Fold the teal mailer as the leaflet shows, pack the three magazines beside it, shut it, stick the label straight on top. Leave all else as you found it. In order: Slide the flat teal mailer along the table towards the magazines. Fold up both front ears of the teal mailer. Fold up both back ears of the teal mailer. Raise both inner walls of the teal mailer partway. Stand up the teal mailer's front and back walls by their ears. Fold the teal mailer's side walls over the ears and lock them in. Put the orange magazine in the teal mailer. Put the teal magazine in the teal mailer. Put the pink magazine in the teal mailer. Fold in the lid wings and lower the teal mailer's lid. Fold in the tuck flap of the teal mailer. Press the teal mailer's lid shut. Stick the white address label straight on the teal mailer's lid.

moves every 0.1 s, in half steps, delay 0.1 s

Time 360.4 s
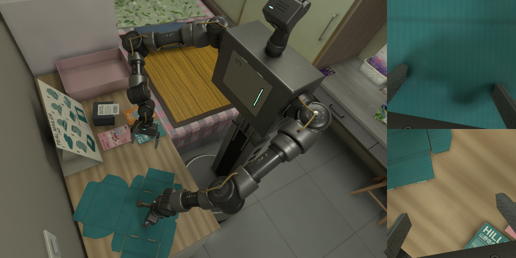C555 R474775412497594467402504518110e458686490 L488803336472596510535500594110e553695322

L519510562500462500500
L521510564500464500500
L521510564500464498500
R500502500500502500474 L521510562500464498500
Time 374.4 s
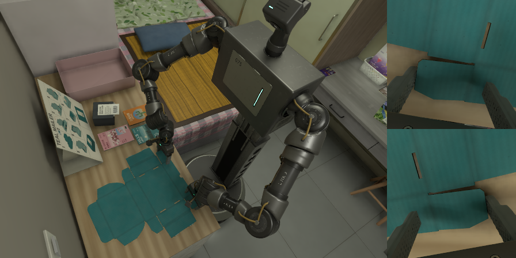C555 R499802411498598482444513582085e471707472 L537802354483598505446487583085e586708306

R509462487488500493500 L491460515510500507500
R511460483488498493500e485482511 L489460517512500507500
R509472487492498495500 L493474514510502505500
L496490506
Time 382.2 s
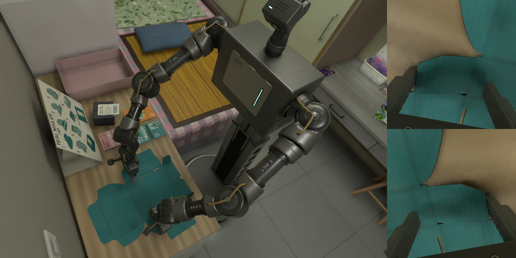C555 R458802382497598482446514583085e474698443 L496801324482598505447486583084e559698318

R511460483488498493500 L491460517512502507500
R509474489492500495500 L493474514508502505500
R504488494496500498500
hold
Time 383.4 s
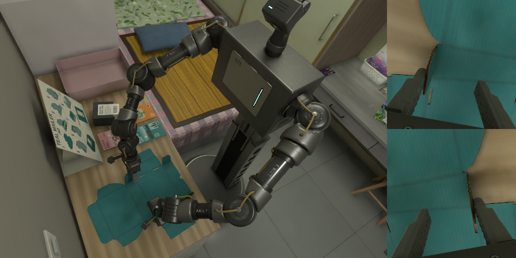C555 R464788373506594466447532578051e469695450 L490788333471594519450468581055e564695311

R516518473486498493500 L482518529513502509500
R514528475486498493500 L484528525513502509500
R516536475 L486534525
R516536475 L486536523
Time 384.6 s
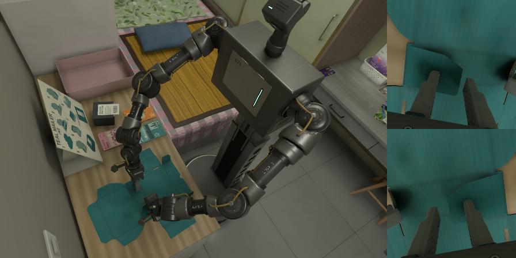C555 R469794365511590458448541575032e475701445 L485794341467590527453459578033e561701319

R479438535527500510500 L523440468477500480500
R474446548527500510540 L533446456479500480540
R483468569521500508540 L556466452483500485540
R495488586516500505540 L576488456489500489540
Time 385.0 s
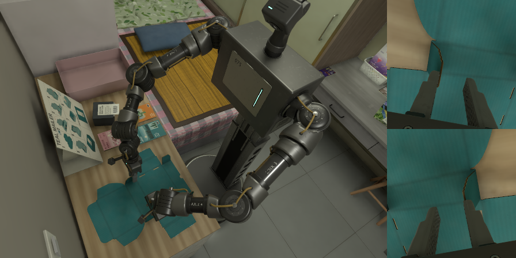C555 R465782372504597474446524581039e469691445 L490782334478597514448477582038e559691312

R505508599514502505538e475496566 L589508465491500491539
R511520595512500505500 L590520471491500491500
R515538587512500503500 L586538476491498491500
R518554580512500503500 L580554480493498491500e539520485
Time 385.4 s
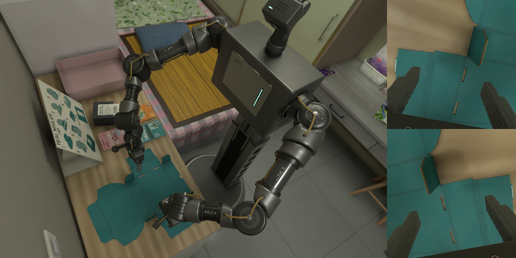C555 R466785392500599483445514583084e463690457 L508785327484599507447486584084e570691304

R519564568510500503500 L569564487493500491500
R520566560510500503500 L561564491493500491500
R517554545508500503500 L548554498494500494500
R512538531506500502500 L534538499
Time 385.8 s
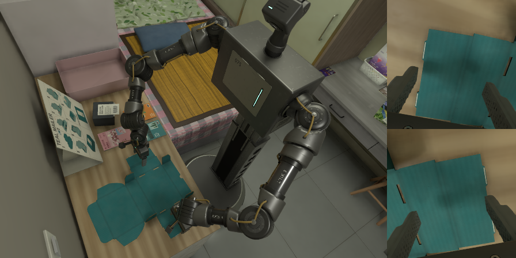C555 R469797405498599490445507584084e465696465 L522797325490600502446493584084e577696302

R507520517 L518520497498500498500
L506508498
hold
hold
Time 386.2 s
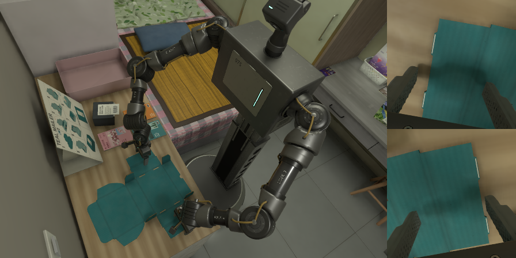C555 R470801408497600492445505584084e466699466 L525801324492600500446495584084e579699303

hold
hold
R496510500 L496508506
R492518499500498500500 L491516511500498502500
R496518496 L491516515
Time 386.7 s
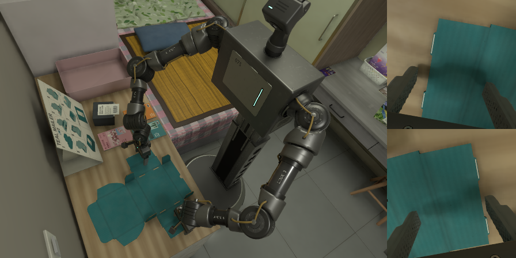C555 R470801408497600492445505584084e466700466 L525801325492600500446495584084e578699304

R503510492 L491510511
R509504487 L491504513
R511500487 L493502515
R509500489 L493500512
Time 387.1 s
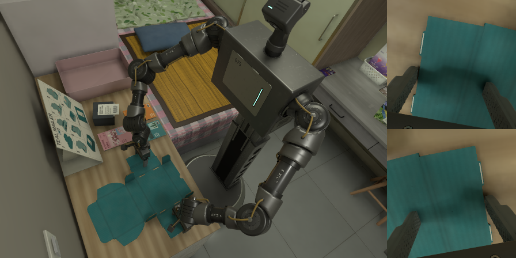C555 R470804407497600492445505583085e468701464 L523804327491600500445495583085e577701306

R507498490
R505492490 L495494510
R505488490498500500500 L495488510
R507484488504500502500e497488482 L493484512498500498500
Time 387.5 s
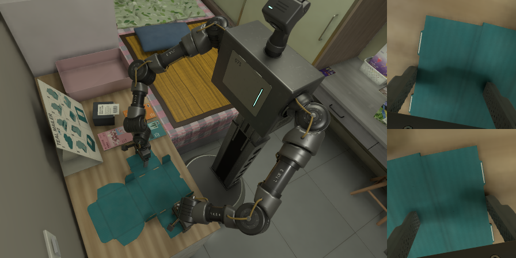C555 R470804407496600493445503583086e468701463 L523804327492600499445497583086e576701306

R509480487510500507500e501486464 L493480512490500493500
R511478483515500509500 L491478515485500489500
R511478481517500511500 L487478519481500489500
R514480477519502511500 L484480523481500489500
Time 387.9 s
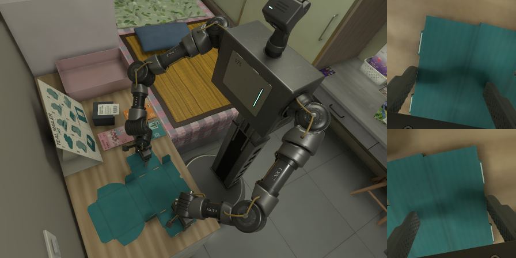C555 R471800406491600501445494583086e468699457 L523800328497600491445506583086e571700309

R514482477517502511500 L484482523483500489500
R507492488502500502500 L493492512498500500500e485492507
R500506504483498489500 L502506496517500511500
R491520517469500480500 L511520483531500518500
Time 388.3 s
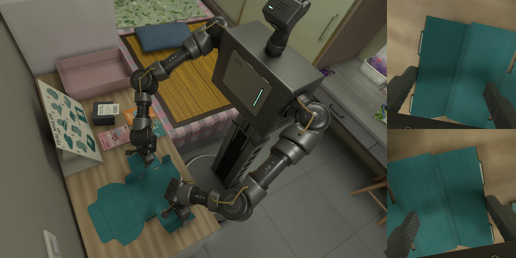C555 R472797404483598513446480582085e472698446 L521797330504598480445519582086e562698315

R486526521465500479500 L514526479535500521500
R489524515467498485500 L511526485528502522500
R495518508473498492500 L505518492518502523500
R504508494480500496500 L498508506511500517500
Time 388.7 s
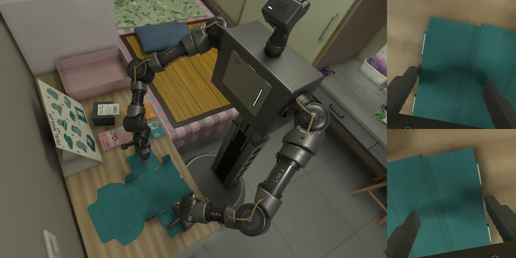C555 R470801407496600492445505583084e467700465 L523801326491600500445495583084e577700304

R509496487488500499500 L493496514505500510500
R509474483490500499500e491486511 L489474517505500508500
R511452483490500495500e483474515 L489452517508500507500
R518432473488500493500e481470513 L482432527512500507500
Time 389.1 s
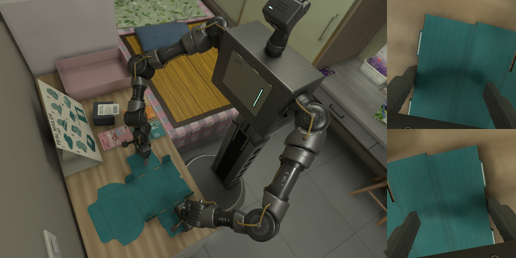C555 R471801406497598482445514582085e466700472 L523801328482598505446486583085e583700302

R523430468488498493500e483474509 L479430535512502507500
R516454475492498495500 L484454527
R509482489496500496500 L493482514504500502500
L498498504
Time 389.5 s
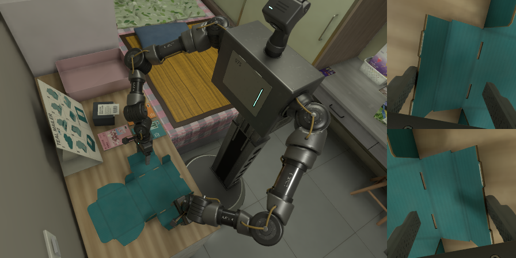C555 R474788401501597475445521581085e462695474 L520788333478597511447479582085e584696298

hold
hold
R516478477494498498500 L486478523506502504500
R527460456490498493482 L473460544512502507481e486488501
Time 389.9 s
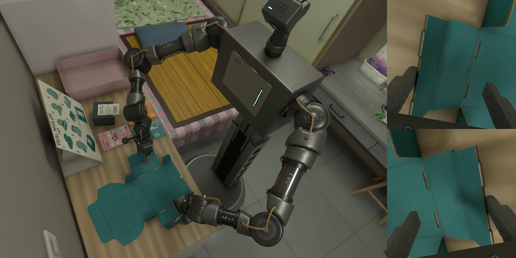C555 R474788401502597475445522581085e462695474 L519788333477597511447478582085e585696298

R532456450488498495500 L468456550511502509500e486488501
R527468456488500497464 L473468544507500509464e488494503
R527484458488500495500 L475484540507500509500
R527496458490500493471 L473496542508500507479
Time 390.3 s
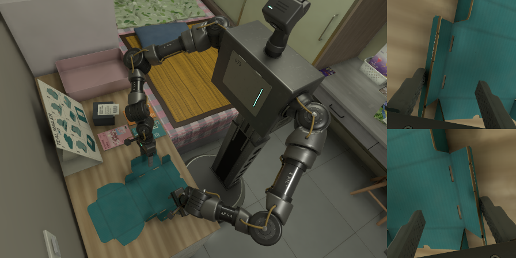C555 R480781393505595468445529579065e462693471 L514781341472595517449470581058e582694298

R525508462490500495500 L475508540510500505500
R521514465492500495500 L477516534510502505497
R514514477 L484514521
R505508492 L495506508502500502500
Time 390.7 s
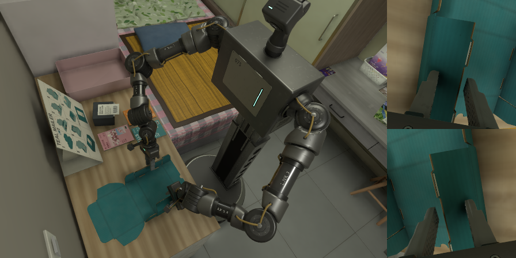C555 R485781385508592462447536577036e464697468 L509781349469592523451464579034e580697301

R486498523498500500500 L516498475
R466490556500500500500e482480555 L536492445
R452494575508500503500e480472553 L548496427492500493500
R450504576517500507500e483474533 L550506426487500487500
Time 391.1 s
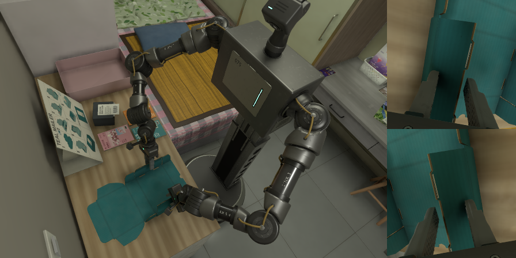C555 R482781389509592462447536576036e463696472 L511781345468592523451463579034e584696299

R452518573521500510500e489480515 L546516427483500483500
R457516565521498510500 L541514433483502485500
R472476546515482509500 L529476456485518491500
R494436524507464511540 L517436483486536501540e500448476
